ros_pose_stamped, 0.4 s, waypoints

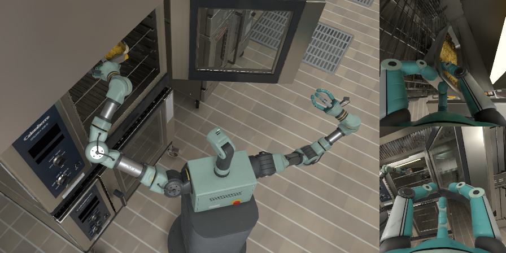R 361 -616 1283, 71 63 32, 63 -36 -69, 30, tips 0 -23 147, 19 12 147, -20 11 147. L 592 428 1523, 93 29 -22, 21 6 98, 11, tips 0 -2 146, 17 -10 108, -16 -9 108. Camera -584 309 2709, 52 -14 -84, -22 -97 2
right_pose: {position: {x: 0.3611, y: -0.6155, z: 1.2831}, orientation: {x: -0.582, y: 0.024, z: -0.583, w: 0.567}}
right_gripper: {position: 0.0298}
right_thumb: {thumb_x: 0.0000, thumb_y: -0.0232, thumb_z: 0.1468}
right_index: {index_x: 0.0194, index_y: 0.0116, index_z: 0.1465}
right_middle: {middle_x: -0.0198, middle_y: 0.0112, middle_z: 0.1466}
left_pose: {position: {x: 0.5925, y: 0.4276, z: 1.5225}, orientation: {x: 0.464, y: 0.627, z: 0.504, w: 0.370}}
left_gripper: {position: 0.0107}
left_thumb: {thumb_x: 0.0000, thumb_y: -0.0020, thumb_z: 0.1456}
left_index: {index_x: 0.0166, index_y: -0.0096, index_z: 0.1081}
left_middle: {middle_x: -0.0164, middle_y: -0.0093, middle_z: 0.1079}

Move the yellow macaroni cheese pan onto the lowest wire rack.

right_pose: {position: {x: 0.3605, y: -0.6150, z: 1.2833}, orientation: {x: -0.582, y: 0.024, z: -0.583, w: 0.567}}
right_gripper: {position: 0.0300}
right_thumb: {thumb_x: 0.0000, thumb_y: -0.0230, thumb_z: 0.1461}
right_index: {index_x: 0.0195, index_y: 0.0119, index_z: 0.1463}
right_middle: {middle_x: -0.0202, middle_y: 0.0113, middle_z: 0.1463}
left_pose: {position: {x: 0.5555, y: 0.4481, z: 1.5244}, orientation: {x: 0.457, y: 0.627, z: 0.511, w: 0.371}}
left_gripper: {position: 0.0149}
left_thumb: {thumb_x: 0.0000, thumb_y: -0.0084, thumb_z: 0.1416}
left_index: {index_x: 0.0167, index_y: -0.0096, index_z: 0.1080}
left_middle: {middle_x: -0.0165, middle_y: -0.0094, middle_z: 0.1079}
